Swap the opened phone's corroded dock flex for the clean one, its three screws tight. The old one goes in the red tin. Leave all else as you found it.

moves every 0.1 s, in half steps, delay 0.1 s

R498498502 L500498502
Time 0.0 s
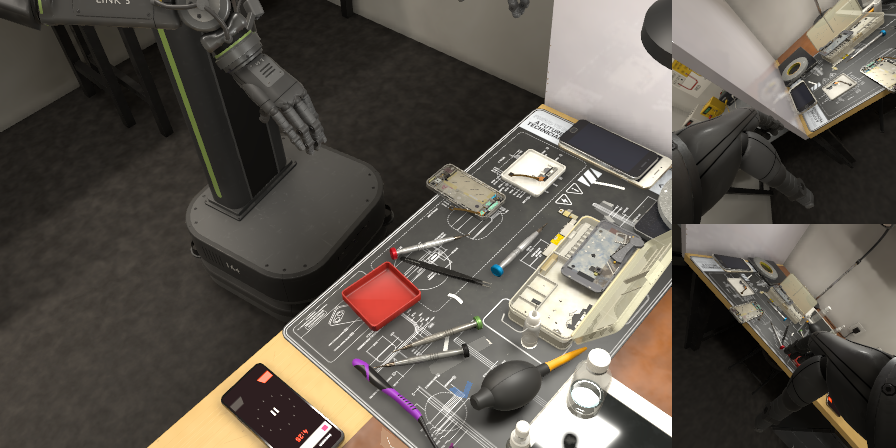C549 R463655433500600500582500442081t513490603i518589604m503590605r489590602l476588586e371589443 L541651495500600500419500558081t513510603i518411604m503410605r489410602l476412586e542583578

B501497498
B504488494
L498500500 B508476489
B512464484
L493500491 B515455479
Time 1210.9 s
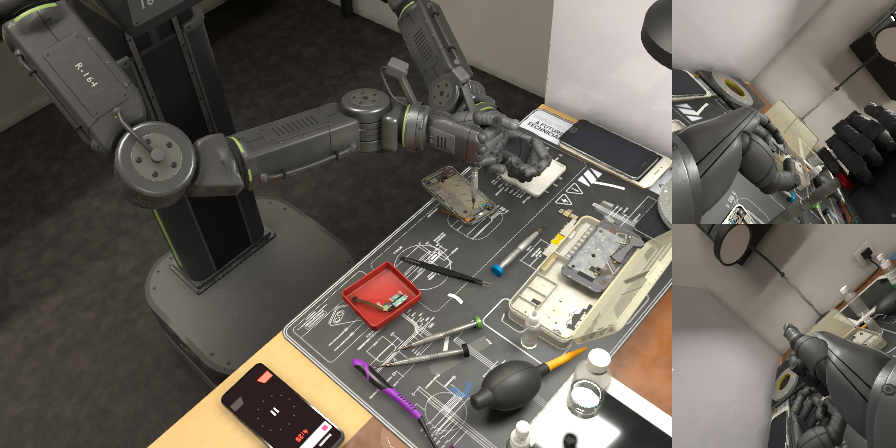C549 R539650423594502535535500406000t546584566i519539547m504537544r490535539l476538554e424637400 L539669414479500402402500521013t514478591i514443592m505463562r492466555l482468550e502651529

L490502469
hold
hold
hold
hold
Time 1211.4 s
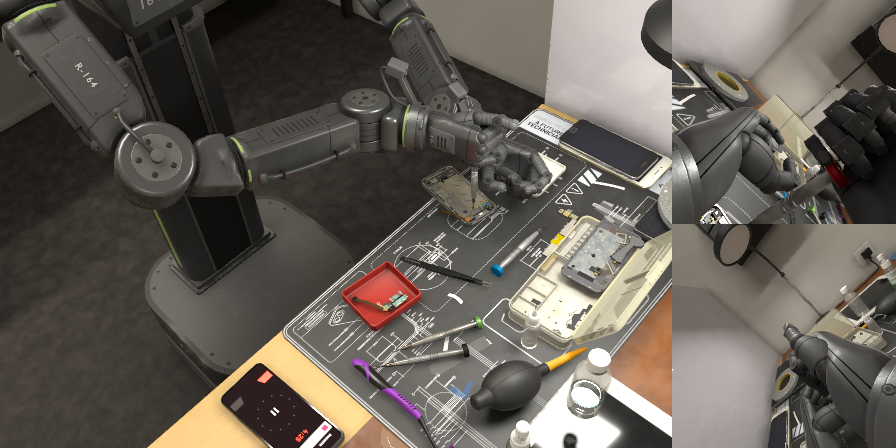C549 R539650423594502535535500406000t546584566i519539547m504537544r490535539l476538554e425637400 L538670408481500402402500519013t514478591i514443592m505463562r492466555l482468550e499654523

hold
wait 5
R488498497498500500500 L488496497
R477498495e488494483 L477494495
R473498493496500502500e484494480 L471494493
R477496495 L475496495
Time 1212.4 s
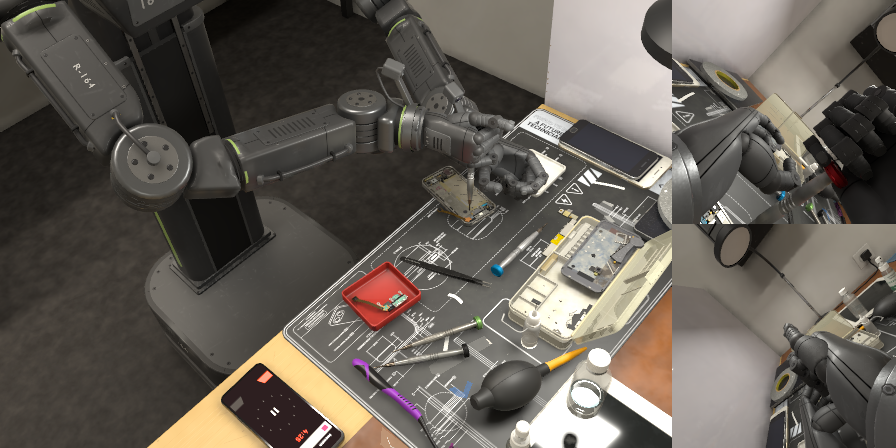C549 R537650423594502535535500406000t546584566i519539547m504537544r490535539l476538554e423637399 L536669407481500402402500519013t514478591i514443592m505463562r492466555l482468550e497655522

R486498498 L483496496
hold
hold
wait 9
R498500498502500500500
hold
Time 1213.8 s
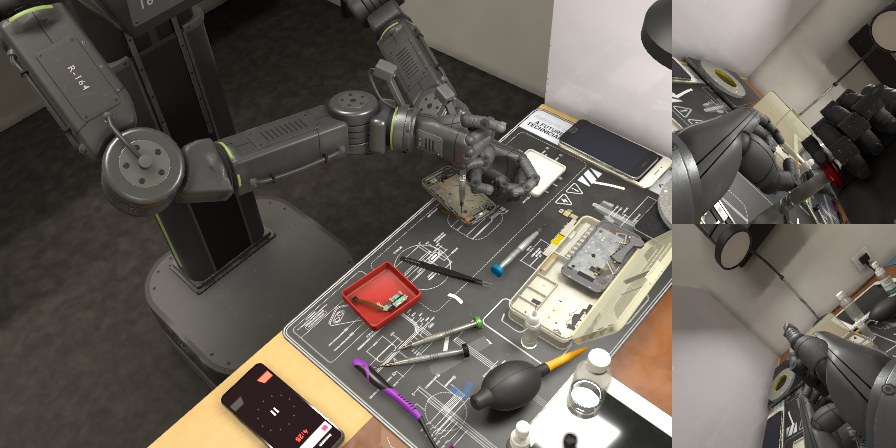C549 R535650422594503535535499406000t546584566i519539547m504537544r490535539l476538554e422636397 L533669406481500402402500519013t514478591i514443592m505463562r492466555l482468550e494657522

R498502498
hold
hold
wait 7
R498496500
hold
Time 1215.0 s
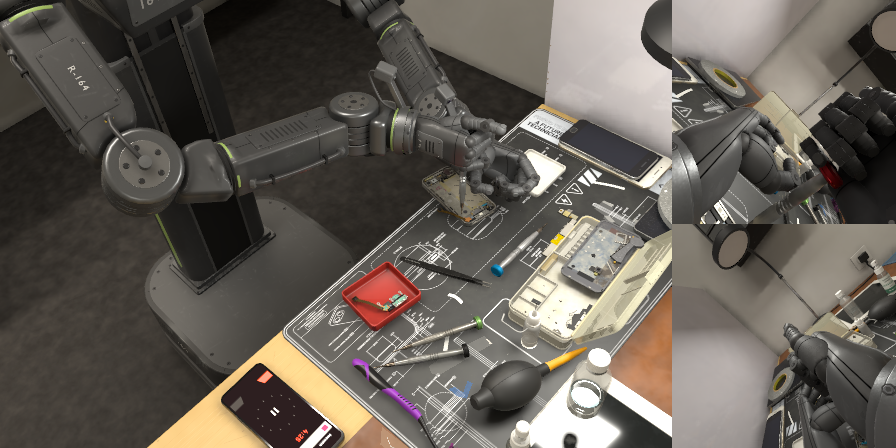C549 R535650422594503535535500406000t546584566i519539547m504537544r490535539l476538554e421637397 L533669406481500402402500519013t514478591i514443592m505463562r492466555l482468550e494657522

R496496500
hold
hold
R496500500
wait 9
R498500502
hold
hold
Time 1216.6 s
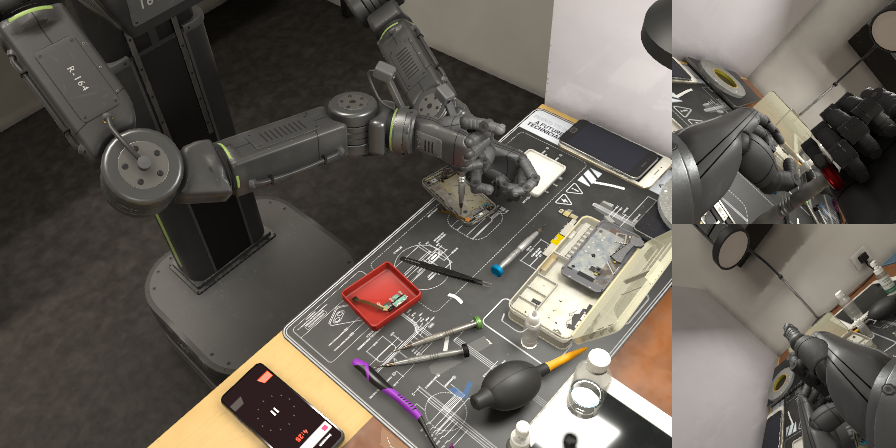C549 R535650422594503535535500406000t546584566i519539547m504537544r490535539l476538554e421637397 L533669406481500402402500519013t514478591i514443592m505463562r492466555l482468550e494657522

hold
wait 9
L497500512
R498500498 L497500525
L496498533
L495496531e507494529
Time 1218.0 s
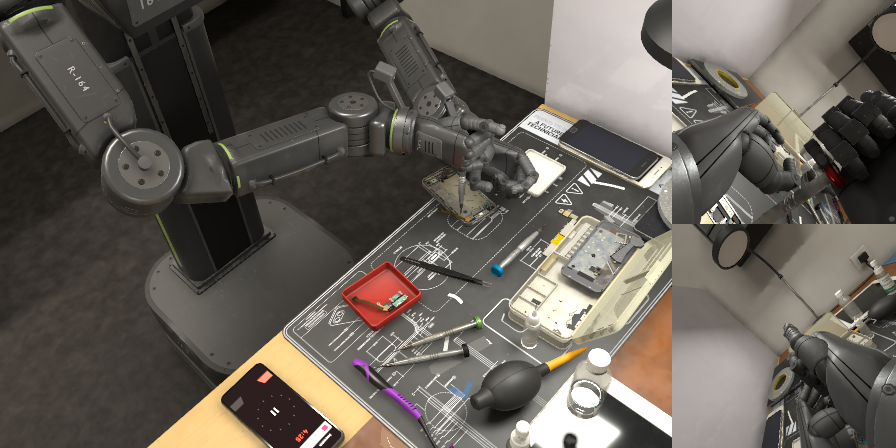C549 R535650422594503535535500406000t546584566i519539547m504537544r490535539l476538554e421637397 L533669409481500402402500519013t514478591i514443592m505463562r492466555l482468550e494657524

L497496523e508494521
hold
R498498500
hold
hold
hold
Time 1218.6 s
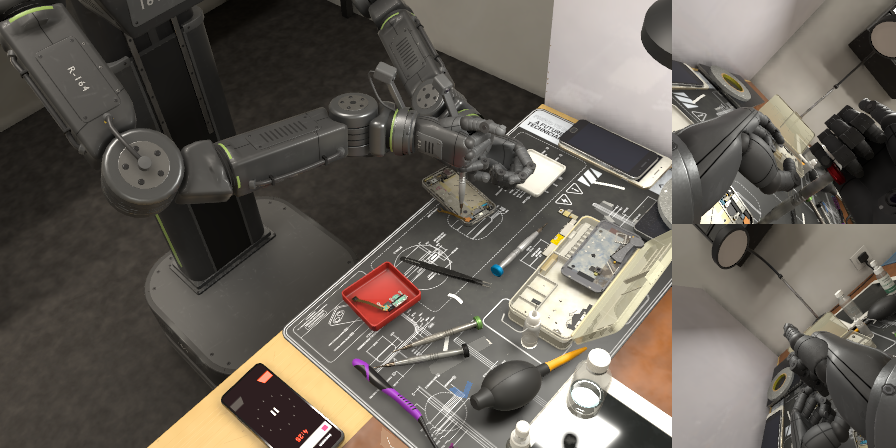C549 R535651422594503535535500406000t546584566i519539547m504537544r490535539l476538554e421637397 L533669412481500402402500519013t514478591i514443592m505463562r492466555l482468550e494656528

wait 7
R498500500
hold
hold
hold
hold
hold
L494498501
L492498501
L492500497
L493500493
L495500491
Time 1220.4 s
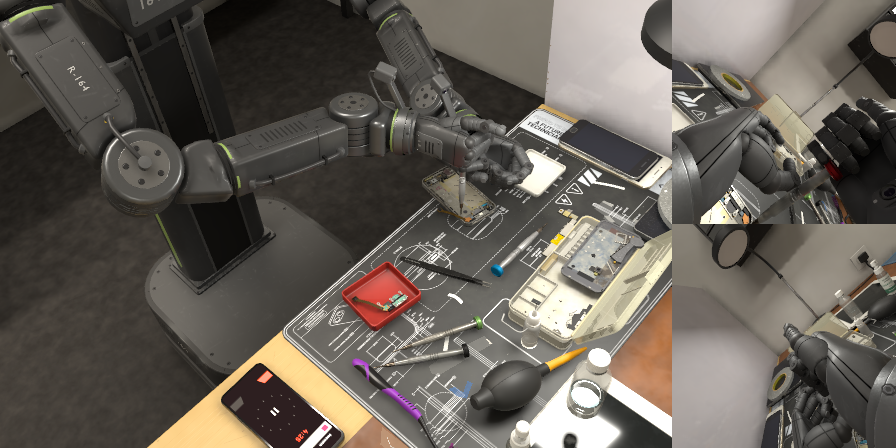C549 R535651422594503535535500406000t546584566i519539547m504537544r490535539l476538554e421637397 L532669412481500402402500519012t514478591i514443592m505463562r492466555l482468550e494656528

L497498488
L496498486
L496498486
L496500486
L497500488t500501500
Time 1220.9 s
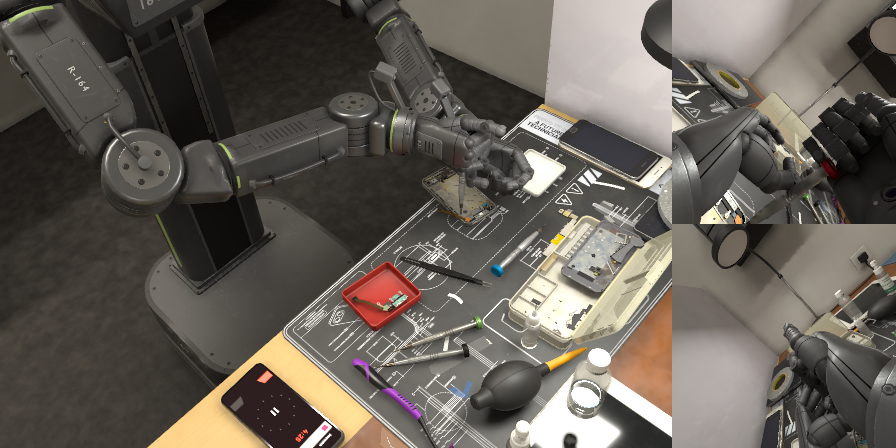C549 R535651422594503535535500406000t546584566i519539547m504537544r490535539l476538554e421637397 L532669409481500402402500519012t514477591i514443592m505463562r492466555l482468550e493657525

L497500488
L497500488
L499498492
L504498496
L507498507
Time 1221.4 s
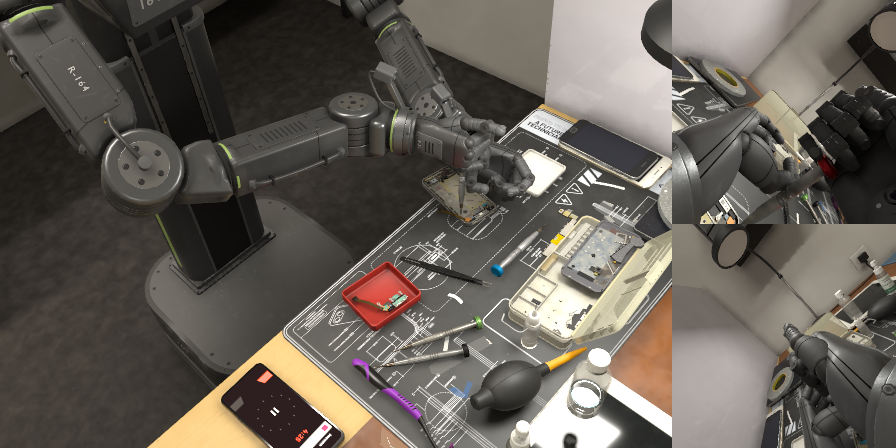C549 R535651422594503535535500406000t546584566i519539547m504537544r490535539l476538554e421637397 L532669407480500402402500520012t514478591i514443592m505463562r492466555l482468550e493657523

L506498519
L503496530
L500496532
L495496523
L491498511
